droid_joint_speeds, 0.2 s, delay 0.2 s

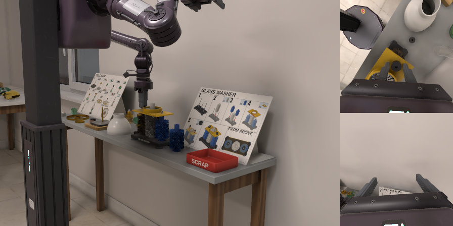R joints -11 66 50 144 -66 -16 -74, 474 -281 1358, 92 23 -32, 26 -96 5, 110. L joints 70 33 -96 92 -73 -18 89, 444 127 917, 0 0 -100, 85 53 0, 38. Torso joints 874. Base. Camera -641 -1403 1221, 62 76 -18, 77 -63 1

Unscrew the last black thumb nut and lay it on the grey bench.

[0.00, 0.00, 0.00, 0.00, 0.00, 0.00, 0.00, 0.00, 0.19, -0.04, -0.27, 0.02, 0.16, 0.13, -1.96, 0.66, 0.000, 0.000, 0.000, 0.00]
